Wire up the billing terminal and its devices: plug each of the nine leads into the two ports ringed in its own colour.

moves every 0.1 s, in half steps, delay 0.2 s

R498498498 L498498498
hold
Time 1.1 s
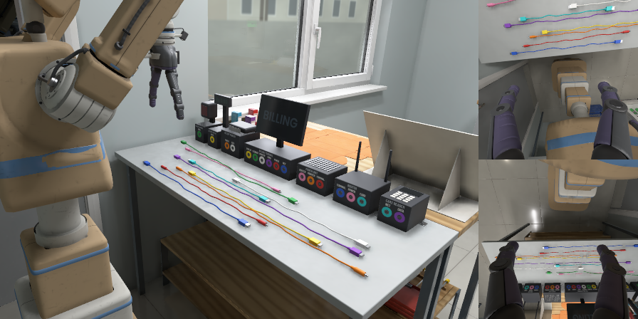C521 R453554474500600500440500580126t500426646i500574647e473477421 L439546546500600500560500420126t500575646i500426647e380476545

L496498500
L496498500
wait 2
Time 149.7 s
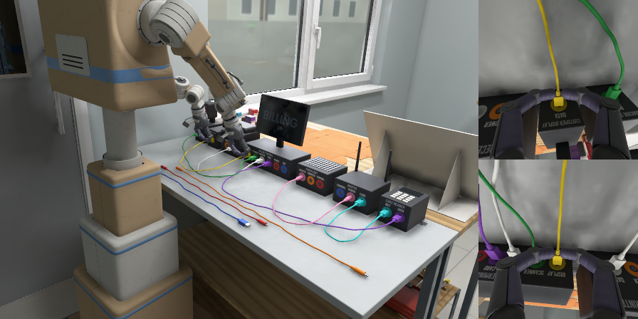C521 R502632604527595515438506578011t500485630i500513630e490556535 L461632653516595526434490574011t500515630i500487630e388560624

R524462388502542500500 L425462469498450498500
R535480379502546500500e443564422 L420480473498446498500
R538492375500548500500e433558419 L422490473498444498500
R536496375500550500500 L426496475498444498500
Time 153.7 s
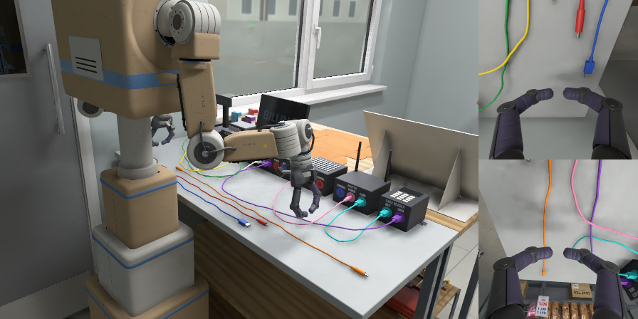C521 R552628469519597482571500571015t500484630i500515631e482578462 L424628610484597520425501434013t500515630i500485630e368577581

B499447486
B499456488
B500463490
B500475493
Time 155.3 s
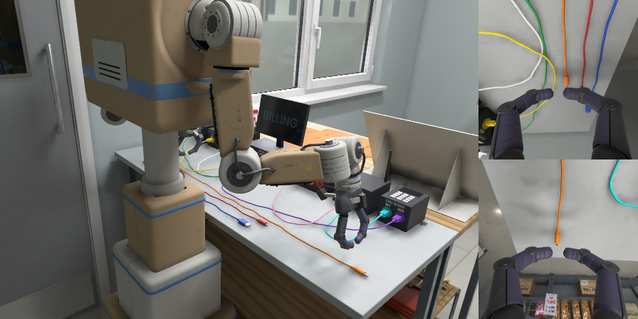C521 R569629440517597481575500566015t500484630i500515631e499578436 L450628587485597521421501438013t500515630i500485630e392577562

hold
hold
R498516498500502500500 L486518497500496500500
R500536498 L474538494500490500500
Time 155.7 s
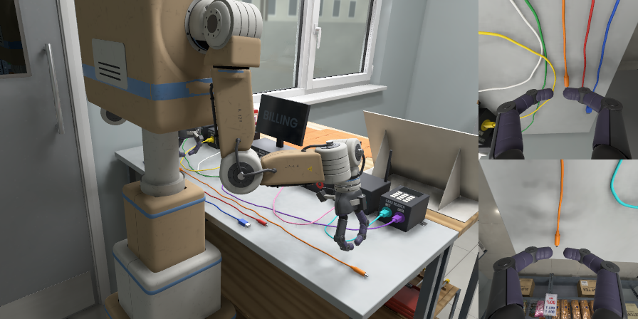C521 R569630440517597481575499566015t500484630i500515631e499578435 L449629587485597521422501438013t500515630i500485630e392577562

R498546498500502500500 L474546494500490500500
R498546498 L480548496500494500500
R498540498 L488544499
R498530500 L496536500
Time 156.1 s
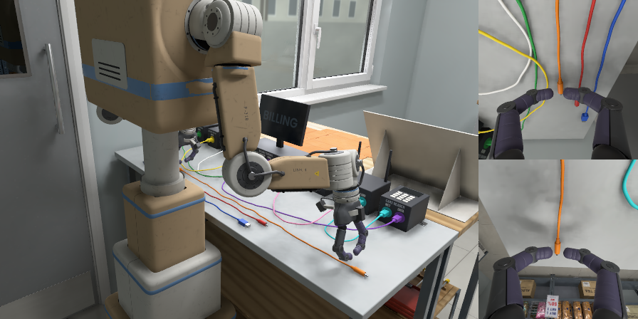C521 R569641439517596480576500565015t500484630i500515631e503575423 L445640586483597520425500434013t500515630i500485630e388576563

R498520502 L498526500
R496514500 L498516500
R496506500 L498506500
R498500500
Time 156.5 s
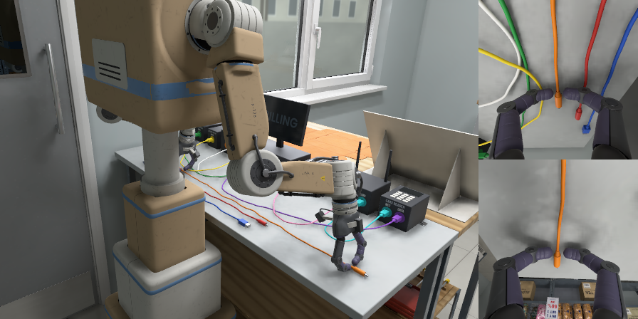C521 R569645439517597480576500565015t500484630i500515631e506573419 L445645586483597520425500434013t500515629i500485630e389576565

Lt500501501i500499501
Rt500500501
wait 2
Rt500505500i500495500 Lt500496501i500504501
hold
L496502500t500496500i500505500
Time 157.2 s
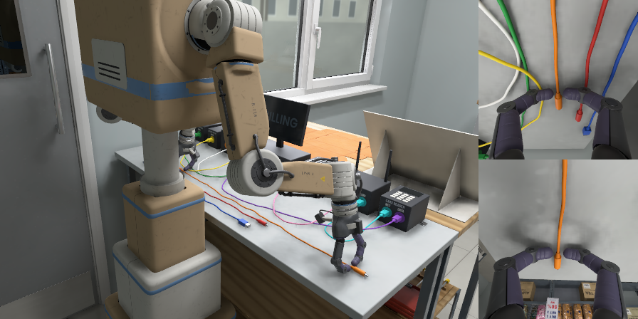C521 R569645439517597480576500565012t500485630i500514630e506573419 L445645586483597520425501434012t500515629i500486630e389576565

Rt500503501i500496501 L496502500t500497500i500505500
Ri500496501 Lt500497500i500505500
Rt500503501i500496501 Lt500497501
R498498498t500500499i500498499 Lt500500499i500502499
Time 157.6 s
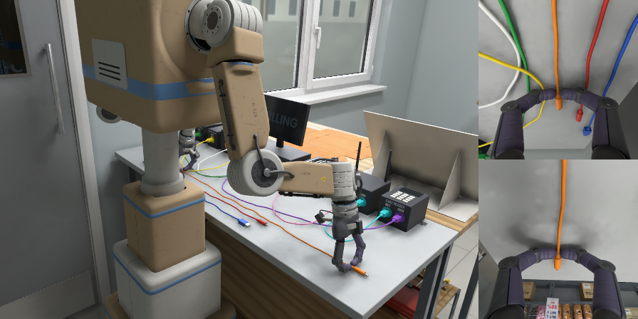C521 R569645439517597480576500565002t500490630i500509630e506573419 L445645586483597520425501434003t500510629i500490630e389576565

Rt500502498i500494497 Lt500498498i500506497
Rt500505497i500491495 Lt500496497i500509495
Lt500496498i500508496
hold
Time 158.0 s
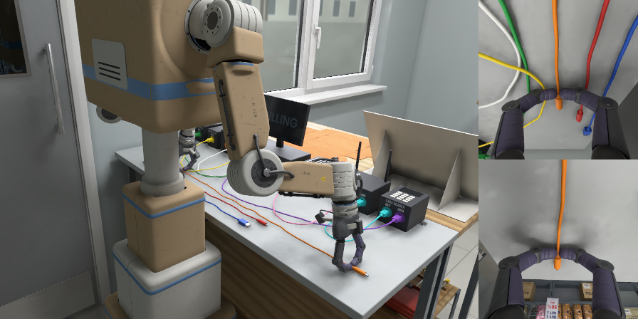C521 R569646439517597480576500565001t500491629i500508630e506573419 L445645586483597520425501434001t500510629i500492629e389576565

Rt500503499i500495498
Rt500501500i500497499
hold
Rt500502499i500495498
Rt500503498i500495497
R498496500i500494497 L496496500
R498492500 L496492500
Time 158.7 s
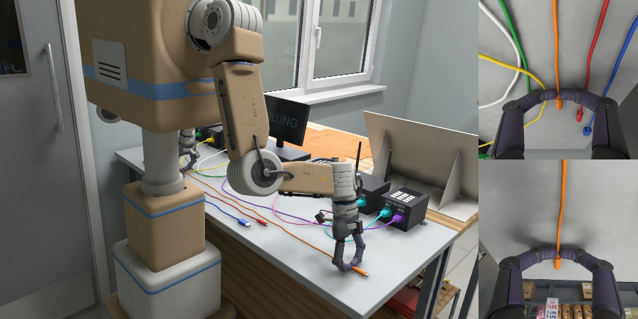C521 R569645439517597480576500565001t500490630i500508630e506573419 L445645586483597520425501434001t500509629i500492629e389576565

R500474504t500502499i500496498 L498478502t500497499i500506497
R499452510500498500500 L499454506500502500500t500499500i500504499
R497436528500490500500 L504436520500510502500i500503499
R497428558500480500500i500495498 L512430543500522502500t500498499i500504498
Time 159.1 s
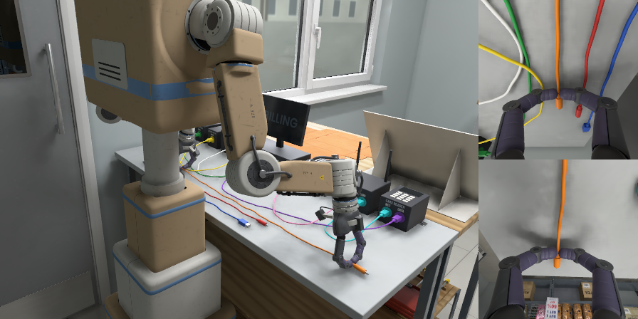C521 R569640440517597481575500566001t500490630i500508631e503575423 L445640587483597520425501434001t500510629i500492630e388576563

R498438586498470500500t500503498i500495497 L518438564500532500500i500505498
R500458606498462500500t500504498i500494496 L523458576500538500500t500497498i500506497
R497474614498458500500t500503498i500494497 L525476577500542500500t500496498
R491484618500456500500t500502499i500496498 L527486573502546500500t500495498i500507496
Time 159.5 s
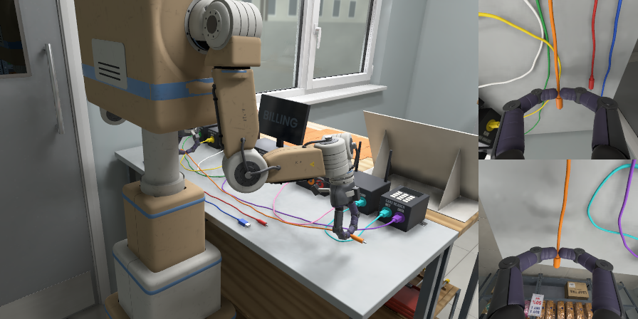C521 R569628457521597485560500580001t500490630i500508630e502578439 L449628600488597522412500452001t500510630i500492630e393577563

R484492613500454500500 L527490561502548500500t500495497i500508495
R478494612502450500500t500503498i500495497 L527492553502550500500
R472494610502448500500i500494497 L528494543502552500500
R468496604502448500500t500504498i500493496 L527496533500552500500
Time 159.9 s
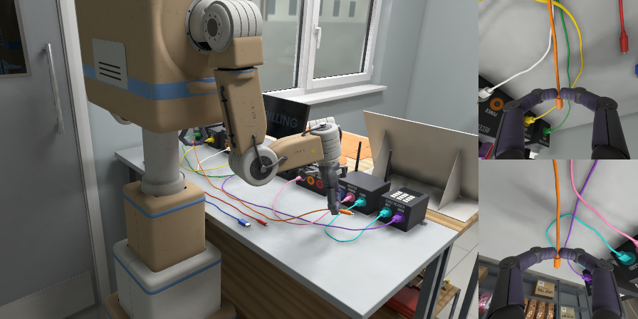C521 R566626486526596494523500597001t500490630i500508631e507577446 L456626615498597526400500491001t500509629i500492630e400577566

R465498601500448502500t500505498 L528496525500552500500
R463500597500448502500t500505497i500492495 L529498517500552500500
R461502595502448500500 L527500515502554498500
R461504593504448500500e545480534 L527504513502554498500
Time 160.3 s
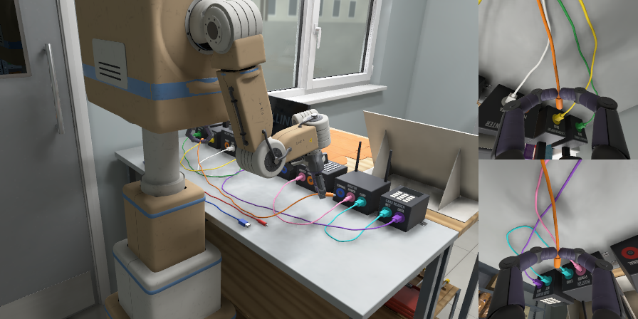C521 R558626509526596503483501599000t500491630i500508631e512575454 L463626621508597524405500531001t500509629i500492630e406577566

R466508589502450502500e555474537 L529508515500550500500
R470516586502452502500 L529514515500548500500
R477524572502460502500 L529522515500542500500
R487528555502468502500 L525528514500534500500
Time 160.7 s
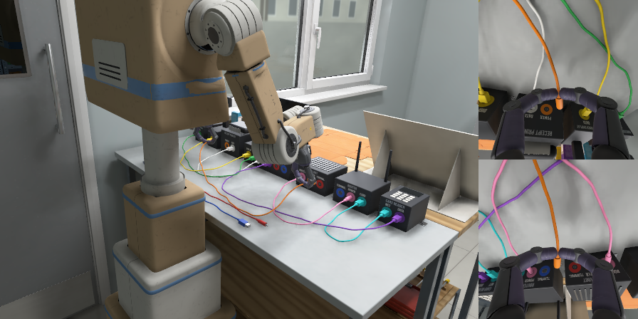C521 R551629529523596513449501586000t500491630i500508630e523570461 L470630624517597520423500564001t500509629i500492630e411576570

R496530540502474502500 L519528514500524498500
R504526524502484502500 L513526509500514498500
R507516513 L507516507500508500500
R507506507502498500500 L508504505
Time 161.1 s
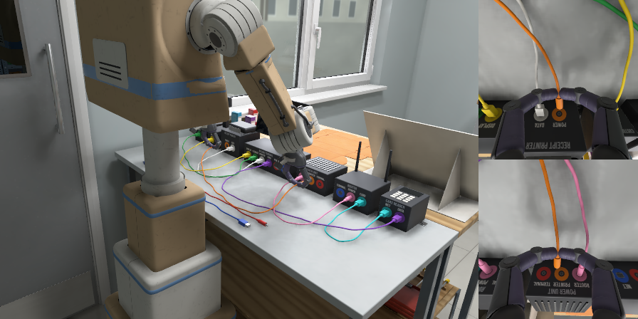C521 R551636537520597516436501577000t500491630i500508630e530564466 L474636627519597516435500576001t500509629i500492630e411573577

R508498505t500504498i500493496 L506498505
R504496502t500502499i500495498 L504496502
R502496500502500500500i500496498 L502496500
hold
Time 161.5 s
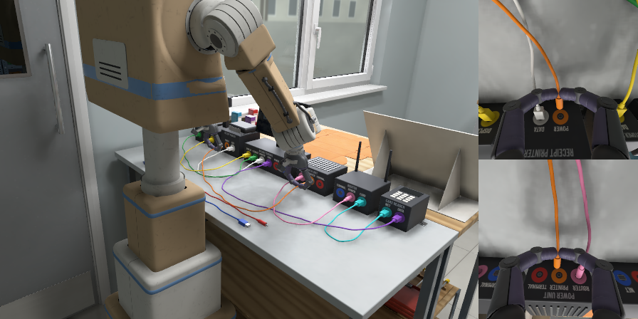C521 R552637538520597516435500576001t500491630i500508631e531563467 L475637628520597516435500576001t500509629i500492630e412572579

hold
R498498498
hold
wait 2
L500496498
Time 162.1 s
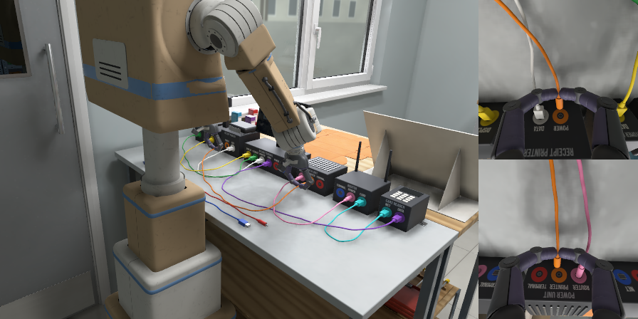C521 R552637538520597517435500576001t500490630i500508631e531563467 L476637628520597516435500576001t500509629i500492630e413572579

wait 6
R500496500 L500496498
R500494504500500498500 L502496500502502498500
R499492506 L504496504
R501492506 L504496504500502498500
R504494504 L506496505
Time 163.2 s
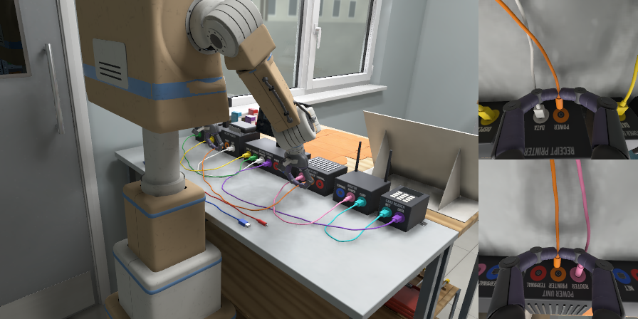C521 R552636539520596517435500576001t500490630i500508631e531563468 L476637629521596517436500577001t500509629i500492630e413572580

R506496505 L508496505
R508498505 L508496505
R508498505 L508496505
R508496505502500498500 L508496505
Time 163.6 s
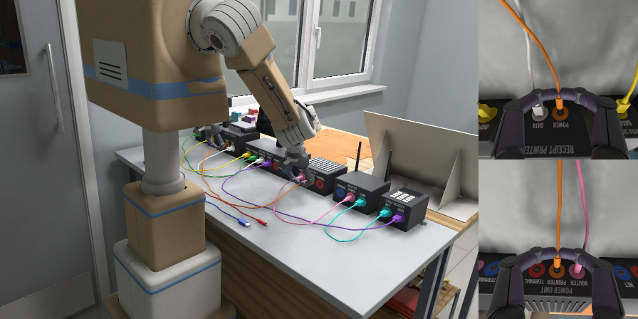C521 R554636541520596517435500576001t500490630i500508631e531562470 L478637631521596517436501577001t500509629i500492630e414571582

R508496505 L508496505
R508498505 L508496505
R506500505 L508496505
R508502505 L508496505
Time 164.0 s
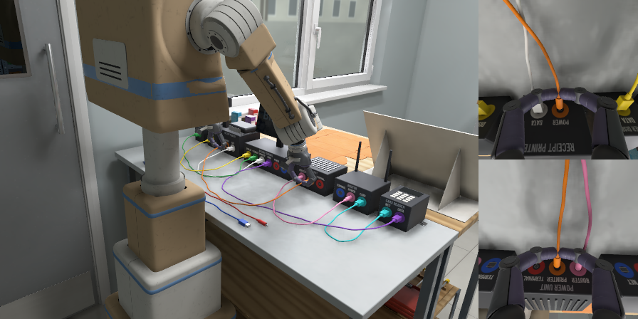C521 R555636543521596518435500576001t500490630i500508631e532561471 L480637632521596517437501577001t500509629i500492630e416570583

R510500505i500495497 L510496505
R511498507t500504498i500494497 L511494507
R513496509i500493496 L513492509
R513494509 L513494509
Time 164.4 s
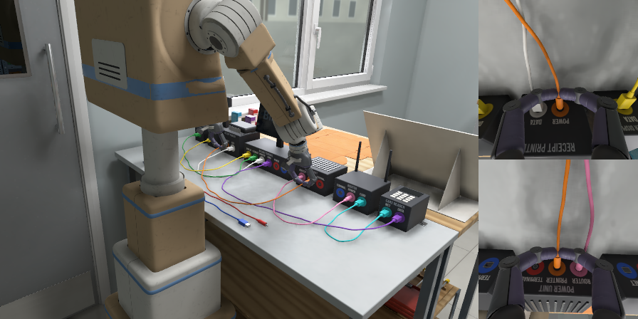C521 R556637543521596518435500576001t500490630i500508631e532559473 L481637633521596516437500577001t500510629i500492630e417568585

Rt500505497i500491495 L511494507
hold
hold
hold
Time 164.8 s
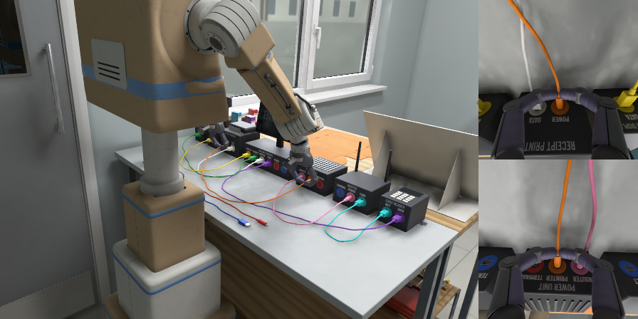C521 R558637544521596517435500576001t500490630i500508631e533559475 L482637634521596516437500577001t500510629i500492630e418568586

R507496507i500492495 L509492507t500496498i500507497
R511496509t500504498i500493496 L513492509i500506497
R513494509 L513494509t500497499
Ri500494497 L513494507i500505498
R508494505t500503499 L508494503
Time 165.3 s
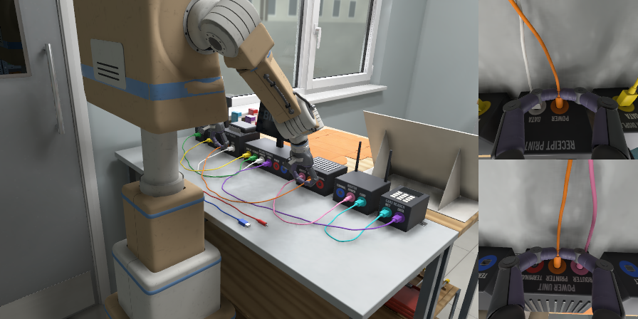C521 R558637544521596517435501576001t500490630i500508631e533558476 L482637634521596516437500577001t500510629i500492630e419567586

R502494500 L502494498
R498496498i500495497 L498496496
R496498496 L497496494
L497496494i500504498
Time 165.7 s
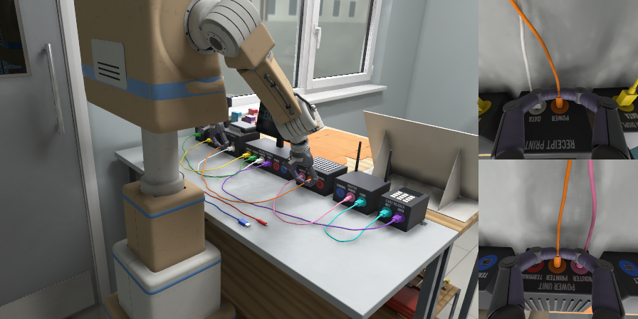C521 R558637544521596518435500576001t500490630i500508631e533559474 L482637634521596517437501577001t500510630i500492630e418568585

hold
Ri500496498
Rt500502499
Lt500497499
R498496496t500500499i500499499 Lt500499499i500501498
R497492494t500497500i500504500 L497492494t500503500i500496500
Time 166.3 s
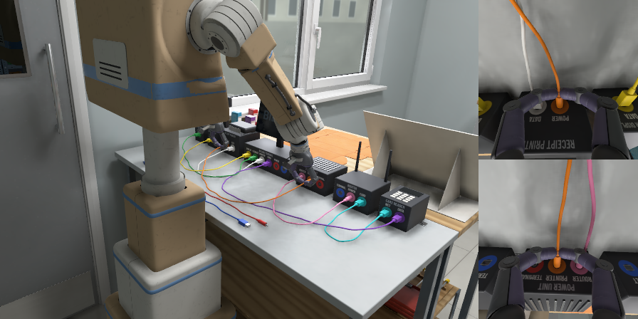C521 R557637544521596518435500576001t500490630i500508631e533559474 L482636634521596517436501577001t500510630i500492631e417568585

R491476489500502500500t500495500i500507500 L491474489500498500500t500505500i500493500
R484458482500508502500t500495500 L484456482500492498500t500505500
R467448467500522502500t500497500 L465446467500478500500
R452448451500536500500 L446448455500462500500
